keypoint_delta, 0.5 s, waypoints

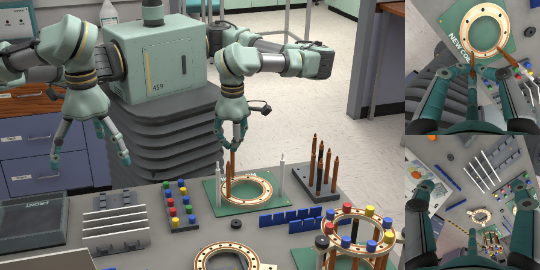R -242 458 810, 0 100 0, 85 0 53, 142, tips 0 -82 147, 71 41 147, -71 41 147. L 62 596 1069, 0 100 0, 19 0 -98, 6, tips 0 11 146, 9 -5 146, -10 -6 146. Base. Camera 730, -2 47 88, 100 3 0

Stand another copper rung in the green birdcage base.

R500500500 L500518501499500505502500493t500489494i485508491m515509491 B500500500
